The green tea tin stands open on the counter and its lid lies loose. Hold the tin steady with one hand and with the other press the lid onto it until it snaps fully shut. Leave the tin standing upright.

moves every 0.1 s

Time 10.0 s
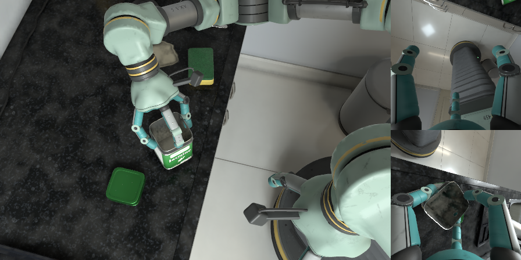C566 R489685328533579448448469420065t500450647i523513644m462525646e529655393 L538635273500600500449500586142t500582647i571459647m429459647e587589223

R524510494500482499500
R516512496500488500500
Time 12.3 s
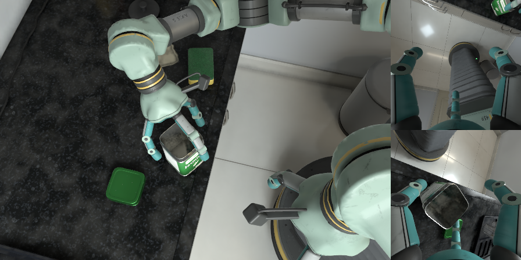C566 R494688327540579453459469414122t500431647i559534646m440535647e529656393 L537635274498600502446497584131t500574647i563463647m437463647e587589223

R502450499 L477510531516478510500t500490500i491506500m509506500
R500441499500501500500 L470514539521472511500t500494500i497502500m503502500
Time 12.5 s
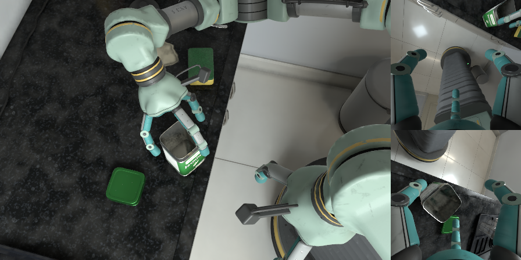C566 R494680327539579453459469414122t500431647i559534646m440535647e528653393 L532637280491599511435486575120t500568647i559466647m441466647e585594224

R491452493501508501500 L466519545526468512500t500496500i497502500m503502500
R480475487503516501500 L464523547529466511500t500500501i492504501m508504501e483570507
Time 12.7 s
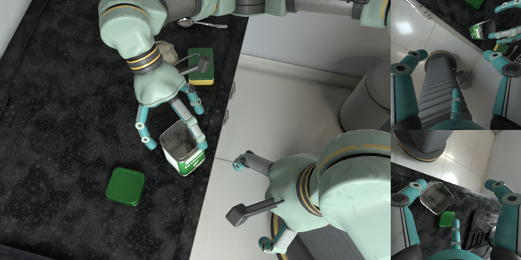C566 R492671326537579452455469416122t500431647i559534646m440535647e526648393 L526640288481596523424471558117t500565647i558467647m442467647e582603224

R467494479504527501500 L464529547533466509500t500503500i498501500m502501500
R458503473504534502500 L464534546535467507500t500499500i496502500m504502500
